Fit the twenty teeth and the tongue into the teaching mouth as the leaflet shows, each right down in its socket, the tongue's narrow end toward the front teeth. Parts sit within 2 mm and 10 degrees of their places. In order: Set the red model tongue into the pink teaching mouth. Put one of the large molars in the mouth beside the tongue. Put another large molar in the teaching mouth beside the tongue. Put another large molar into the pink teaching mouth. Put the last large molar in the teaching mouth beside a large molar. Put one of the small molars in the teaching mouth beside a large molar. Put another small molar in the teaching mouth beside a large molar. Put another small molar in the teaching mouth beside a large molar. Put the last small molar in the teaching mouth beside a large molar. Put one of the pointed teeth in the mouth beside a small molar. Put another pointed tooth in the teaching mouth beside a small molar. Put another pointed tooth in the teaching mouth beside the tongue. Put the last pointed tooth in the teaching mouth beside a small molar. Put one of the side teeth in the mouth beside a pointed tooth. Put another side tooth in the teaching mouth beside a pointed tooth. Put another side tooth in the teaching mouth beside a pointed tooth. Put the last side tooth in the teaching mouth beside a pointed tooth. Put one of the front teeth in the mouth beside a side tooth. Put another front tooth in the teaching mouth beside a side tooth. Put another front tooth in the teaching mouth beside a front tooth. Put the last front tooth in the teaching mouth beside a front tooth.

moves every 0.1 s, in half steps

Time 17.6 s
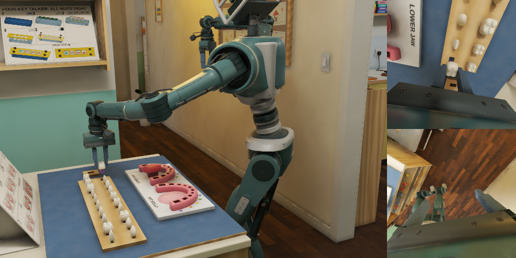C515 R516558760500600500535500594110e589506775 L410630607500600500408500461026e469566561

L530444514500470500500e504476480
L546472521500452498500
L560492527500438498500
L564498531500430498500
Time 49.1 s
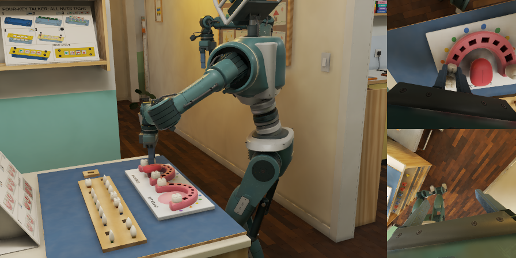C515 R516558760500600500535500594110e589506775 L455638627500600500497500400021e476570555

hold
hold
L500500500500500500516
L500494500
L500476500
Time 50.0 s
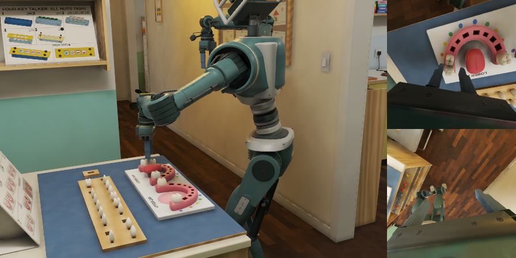C515 R516558760500600500535500594110e589506775 L452629624500600500489500401037e475566554

L415494445500550500500
L397500431500562500500
L389500423500568500500
L385500422500570502500
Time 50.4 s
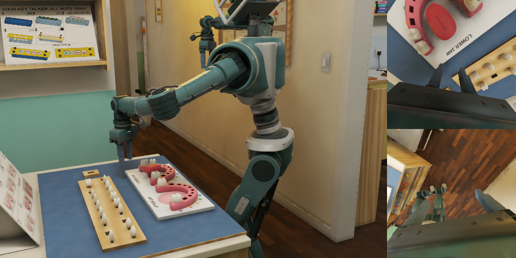C515 R516558760500600500535500594110e589506775 L429628608501600500446501416037e476562551

L385500424500570502500
L387502425500570502500
L395506429500566502500
L417516445500552504500
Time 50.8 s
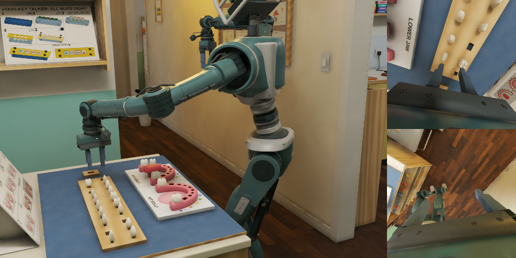C515 R516558760500600500535500594110e589506775 L407629592501600501413501451037e472561555

L444528465498536504500
L472544482498518502500
L490554496
L498552500
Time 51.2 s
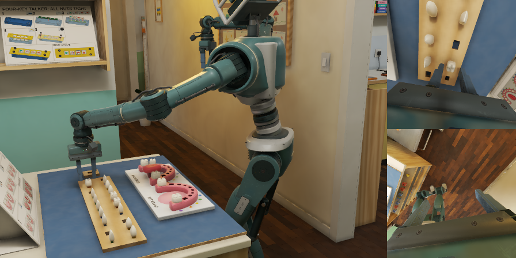C515 R516558760500600500535500594110e589506775 L401639589500600500408501462037e469564561

L500538500
L500522502
L500510502
L500502500
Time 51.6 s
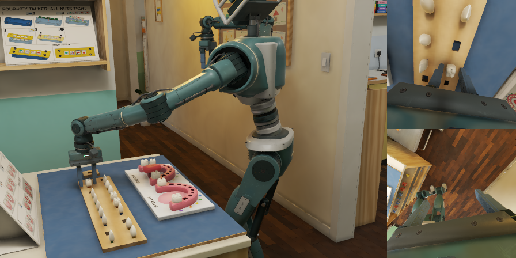C515 R516558760500600500535500594110e589506775 L401643589500600500408500462037e468567563

L500500500500502500500
hold
L500500500500500500500
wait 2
L500500500500500500479
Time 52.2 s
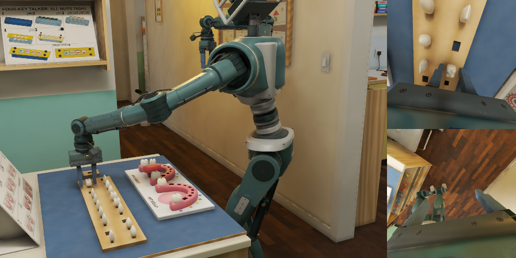C515 R516558760500600500535500594110e589506775 L401643589500600500407500462037e469567563

hold
hold
hold
hold
hold
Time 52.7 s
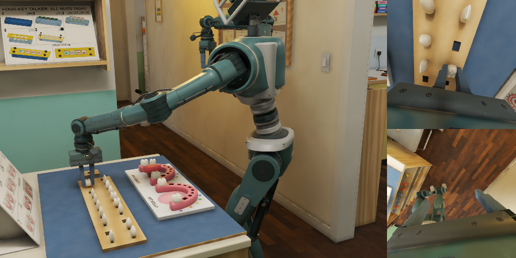C515 R516558760500600500535500594110e589506775 L401643589500600500407500462021e469567563

L500496500500500500494
L500488500
L500468500
L500438500
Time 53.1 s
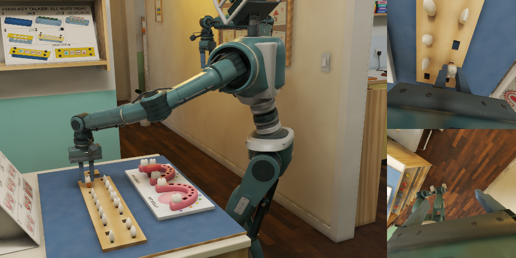C515 R516558760500600500535500594110e589506775 L401638589500600500407500462021e469565562

L512424502500506500500
L532426502500516500500
L564446505500530500500
L602470511500548498500
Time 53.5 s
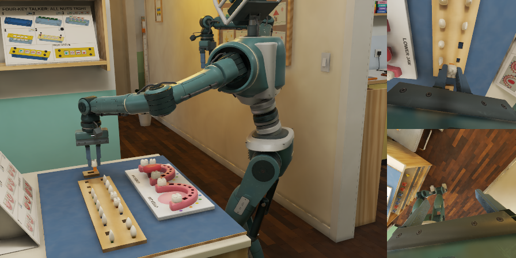C515 R516558760500600500535500594110e589506775 L411624590499600500402499478021e473559553

L630492512500564498500
L642500514500570498500
L646502516500572498500
L648504516500572498500
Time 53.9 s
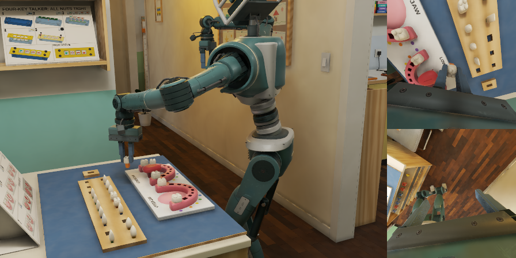C515 R516558760500600500535500594110e589506775 L437623593499600500403499523021e486553539

L644504514500570498500
L632502512500564498500
L604508511500552498500
L566518507500534498500
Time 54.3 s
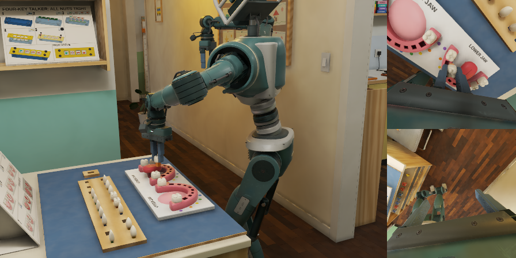C515 R516558760500600500535500594110e589506775 L464624596499600500423500564021e496547532

L534528504500516498500
L512532502
L502526502
L500516500
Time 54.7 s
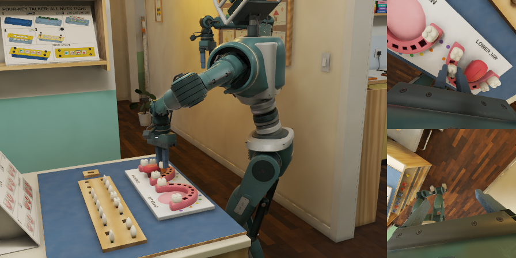C515 R516558760500600500535500594110e589506775 L469630597500600500428501569021e496548532

hold
hold
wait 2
L498506502
L498512502
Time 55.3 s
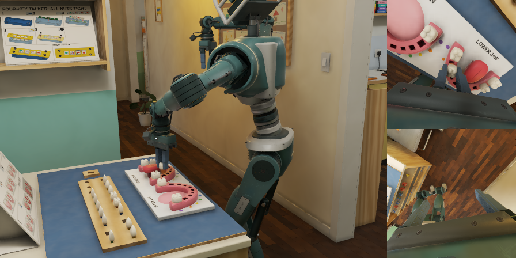C515 R516558760500600500535500594110e589506775 L469632597500600500428500569021e495549532

L500516500
L500516500500498500500
L500518500
L500520500
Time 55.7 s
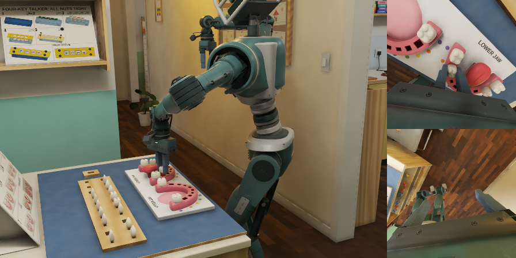C515 R516558760500600500535500594110e589506775 L469635597500600500427500569021e494550533

L500518500
L500514500
L500508500
hold
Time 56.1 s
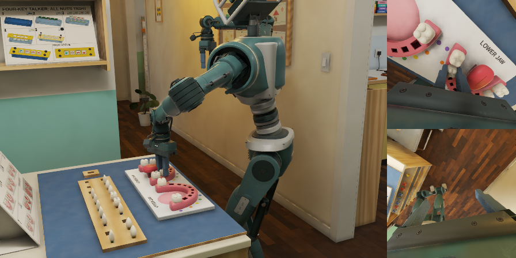C515 R516558760500600500535500594110e589506775 L469638597500600500427500569021e494552534

hold
L500498500500500500516
L500494500
L500476500
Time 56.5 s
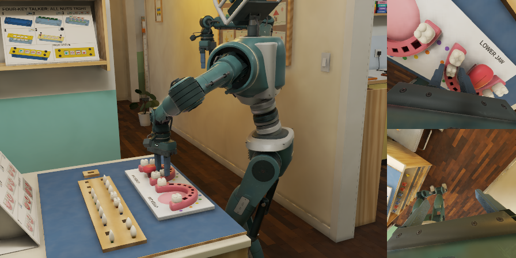C515 R516558760500600500535500594110e589506775 L469637597500600500427500569035e494552534

L498458498
L492456492500494500500
L482466484500484500500
L463484462500468500500
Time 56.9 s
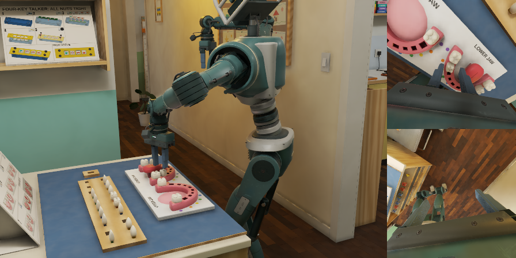C515 R516558760500600500535500594110e589506775 L467629595500600500424500565037e496547532

L441496443500450500500
L427500429500438500500
L419500423500434500500
L419500421500432500500
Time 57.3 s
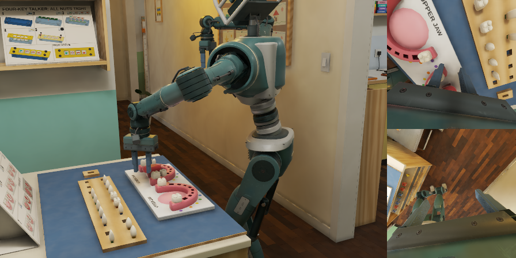C515 R516558760500600500535500594110e589506775 L452628581500600500404500527037e499544530

L419500421500432500500
L421500423500432500500
L425504429500436500500
L443518445500452500500
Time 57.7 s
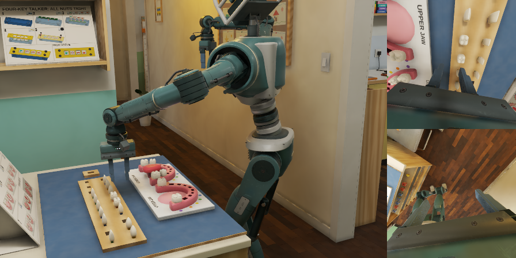C515 R516558760500600500535500594110e589506775 L434629562501600500404501472037e497546531

L461530463500468502500
L480544482498484502500e482512510
L492552494
L498546500500500500500
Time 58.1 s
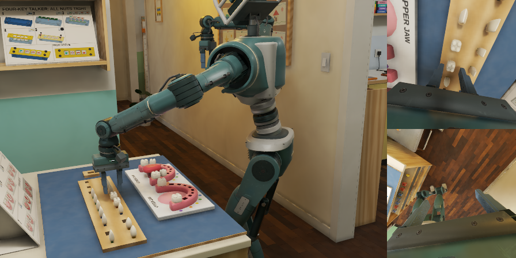C515 R516558760500600500535500594110e589506775 L430639559500600500407500462037e493549534

L504540500500500500500
L500522500
hold
L500502500
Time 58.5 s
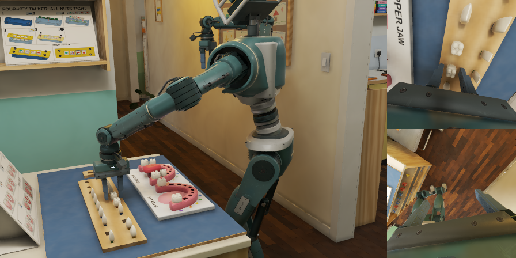C515 R516558760500600500535500594110e589506775 L430643558500600500407500462037e492551535

hold
hold
hold
L500498500500500500479
hold
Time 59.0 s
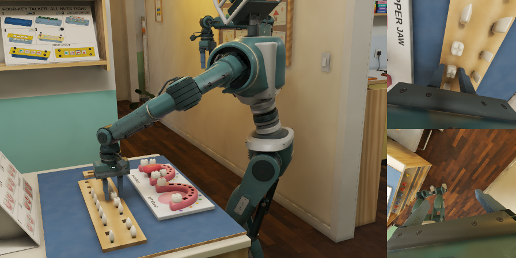C515 R516558760500600500535500594110e589506775 L431643558500600500407500462030e492551535

hold
hold
hold
hold
L500496500500500500494
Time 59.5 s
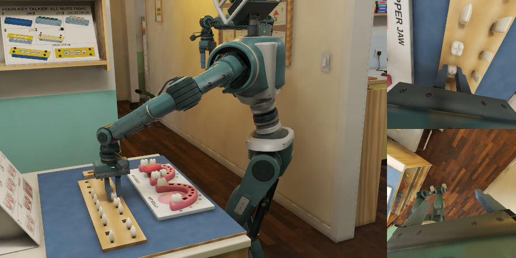C515 R516558760500600500535500594110e589506775 L430643558500600500407500462021e492551535

L500490500
L500468500
L500438500
L508422504500494500500
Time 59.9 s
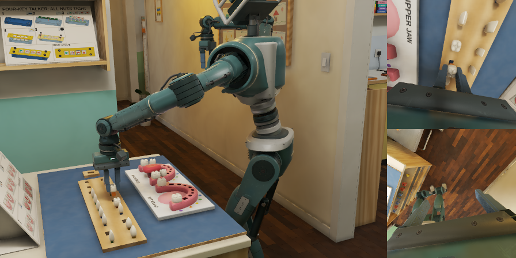C515 R516558760500600500535500594110e589506775 L430635558500600500407500462021e494548533

L522426508500486498500
L546446515500470498500
L572472523500450498500
L590492531500436498500
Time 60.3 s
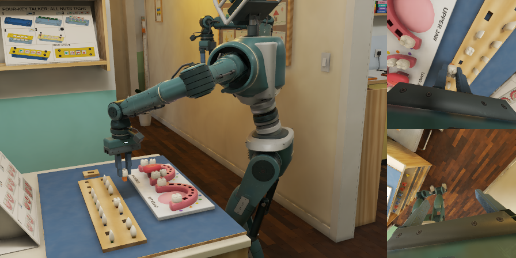C515 R516558760500600500535500594110e589506775 L442623563500600499422500437021e502541529

L598500535502432498500
L602502535502430500500
L602500535500428498500
L598500533500430498500e540478491
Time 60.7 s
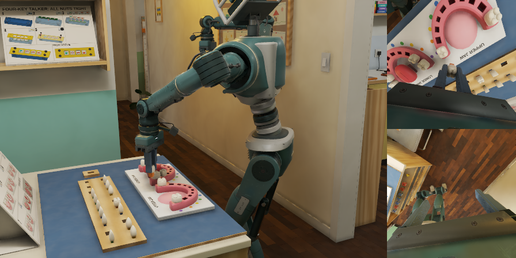C515 R516558760500600500535500594110e589506775 L461623570500600500458499409021e511533526

L590502531500434498500e536480492
L570506525502448500500
L546516515502468498500
L522526508500484498500
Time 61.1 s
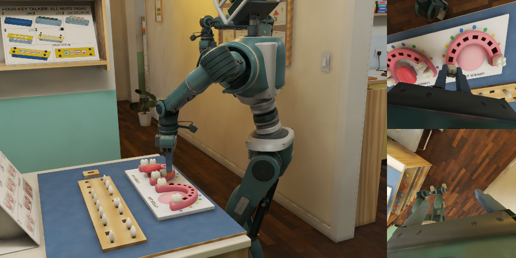C515 R516558760500600500535500594110e589506775 L477626575500600500495500400021e516530525

L508532504500494498500
L500526500500498500500
L500516500
hold
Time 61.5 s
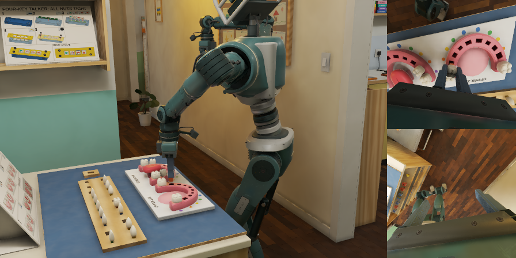C515 R516558760500600500535500594110e589506775 L478630576500600500497500400021e513532526

hold
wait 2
L500506500
L500512502
L500516502
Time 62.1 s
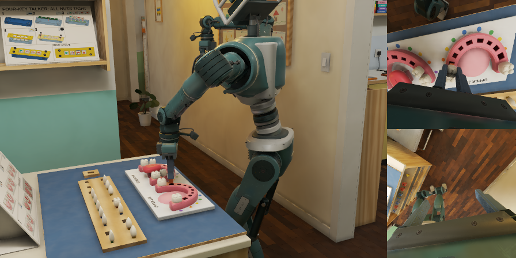C515 R516558760500600500535500594110e589506775 L478632576500600500497500400021e513533526

L500516500
L500518500
L500522500
L500520500
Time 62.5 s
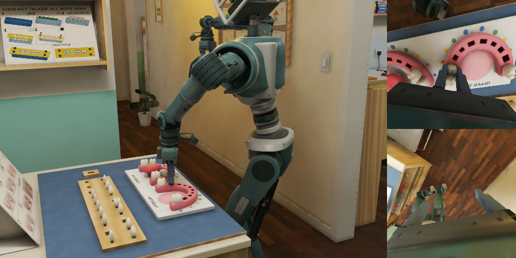C515 R516558760500600500535500594110e589506775 L478636576500600500497500400021e510535526

L500514500
hold
L500502500
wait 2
L500500500500500500516
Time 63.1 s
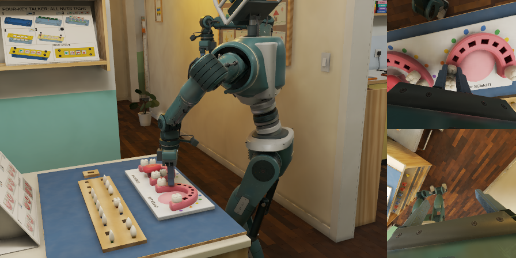C515 R516558760500600500535500594110e589506775 L478638576500600500497500400021e509536526

L500494500
L500474500
L498458500
L492458494500506500500
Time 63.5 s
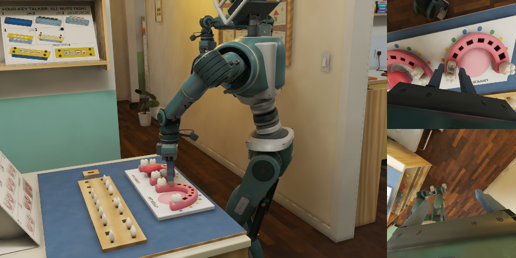C515 R516558760500600500535500594110e589506775 L477633576500600500497500400037e512533526

L482468486500514500500
L458482473500532500500
L433494457500550500500
L419500447500564500500
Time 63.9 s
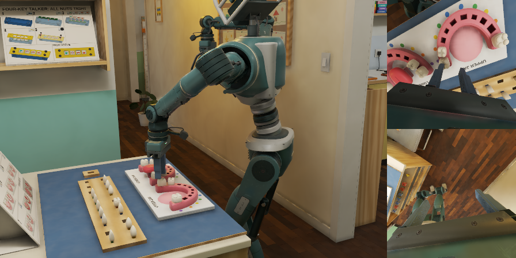C515 R516558760500600500535500594110e589506775 L467628568500600500469500405037e513532526

L413500441500570502500
L411500441500570502500
L411500441500570502500
L413502441500570502500
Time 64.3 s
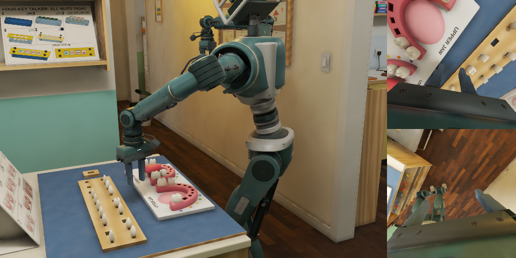C515 R516558760500600500535500594110e589506775 L448628555500600500426500433037e508536527

L417504445500566502500
L435516459498552500500
L458530473498536502500
L480546484498518502500
